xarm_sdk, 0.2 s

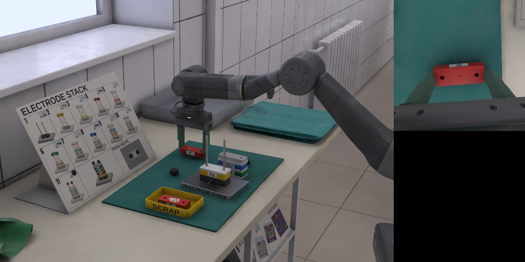R 718 -288 37, 0 0 -100, 91 -41 0, 79. Camera 446 1399 739, 14 -92 -35, -99 -15 0
arm.set_servo_cartesian([718.2, -288.3, 37.1, 179.8, -0.1, 66.0])
arm.set_gripper_position(609)

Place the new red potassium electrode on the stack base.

arm.set_servo_cartesian([713.7, -278.7, 76.3, 179.7, -0.1, 66.0])
arm.set_gripper_position(553)
